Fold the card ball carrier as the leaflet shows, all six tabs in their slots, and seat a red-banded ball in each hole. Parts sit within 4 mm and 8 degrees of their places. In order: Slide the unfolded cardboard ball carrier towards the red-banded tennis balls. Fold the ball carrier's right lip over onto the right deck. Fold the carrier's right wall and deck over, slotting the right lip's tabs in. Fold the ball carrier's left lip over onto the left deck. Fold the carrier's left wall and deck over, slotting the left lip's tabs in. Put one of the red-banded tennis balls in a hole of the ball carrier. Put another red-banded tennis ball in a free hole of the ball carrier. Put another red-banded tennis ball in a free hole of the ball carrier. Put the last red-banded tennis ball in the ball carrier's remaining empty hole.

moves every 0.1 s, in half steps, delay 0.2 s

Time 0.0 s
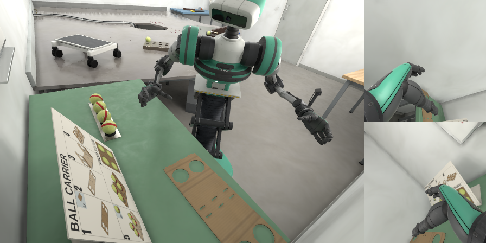C537 R487599416561490422422473443096t515488623i521606624m504606625r487607622l472604602e481618550 L642605390427487433435486575096t515512623i521394624m504394625r487393622l472396602e663621523

hold
B500501496
B500503487
B500505475
B500508463
B500511451
B501513441
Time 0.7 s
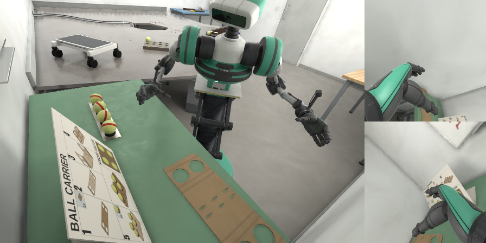C537 R482599422556490418419473448096t515488623i521606624m504606625r487607622l472604602e486618556 L636605385422487439440486579096t515512623i521394624m504394625r487393622l472396602e666621517

B501514433
B501515427
B501516423
B501517421
B501516422
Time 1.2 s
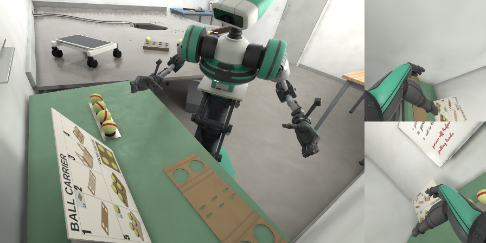C537 R470599444534490406408473470096t515488623i521606624m504606625r487607622l472604602e507618573 L610605371409487460462486591096t515512623i521394624m504394625r487393622l472396602e672621491

B501516426
B501515431
B501513439
B501510448
B500509459
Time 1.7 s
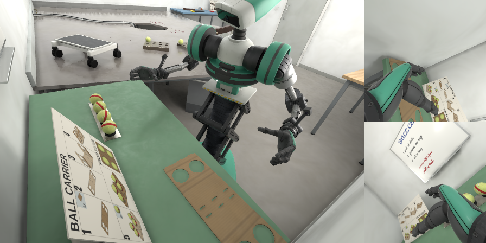C537 R464599470508490401404473495096t515488623i521606624m504606625r487607622l472604602e533618585 L580605362402487485487486598096t515512623i521394624m504394625r487393622l472396602e671621463

B500506471
B500503484
hold
hold
hold
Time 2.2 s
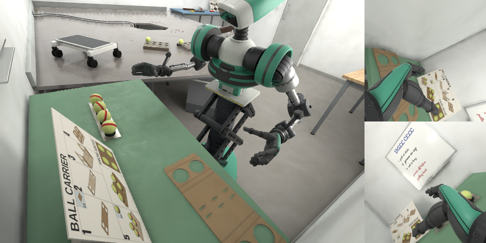C537 R464599479499490401404473504096t515488623i521606624m504606625r487607622l472604602e543618587 L569605362401487494496485599096t515512623i521394624m504394625r487393622l472396602e669621453

hold
hold
Lm500501500
Li498500500m500515500r500508501l500501501
Li496500500m500547485r500538496l502520507
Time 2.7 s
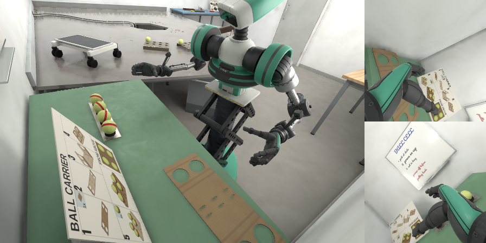C537 R464599479499490401404473504096t515488623i521606624m504606625r487607622l472604602e543618587 L569605362401487494496486599096t515512623i521394624m504394625r487393622l472396602e669621453

Li495500500m501554465r502562471l505552498
Lm502539454r503551451l507561471
Li498500500m502515466r503523453l505538452
Ll502511465
Ll500499484
